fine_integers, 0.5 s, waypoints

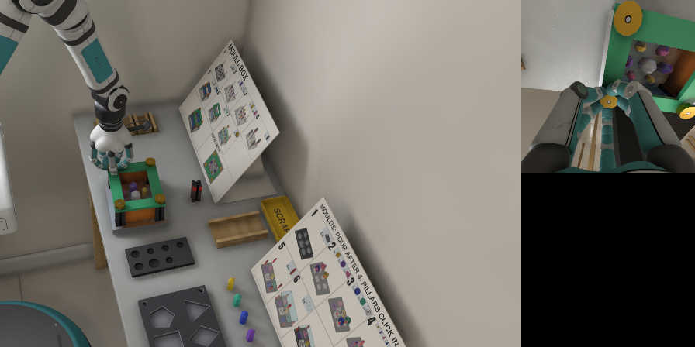R 421 192 103, -1 0 -100, -75 -67 0, 20, tips 0 -18 146, 15 -12 146, 16 11 146, -12 13 146, -17 -1 146. Base. Camera 204 -952 1335, 36 60 -72, 92 -36 15
42050,19162,10265,28665,-12817,-81,2018,0,-1777,14613,1496,-1195,14624,1566,1103,14628,-1165,1285,14567,-1658,-67,14648,0,0,0

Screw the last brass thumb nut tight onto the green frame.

42067,19108,10382,28585,-12988,-72,605,0,-1772,14718,1486,-990,14659,1239,1304,14669,-1360,1048,14562,-1701,-263,14703,38,6,0
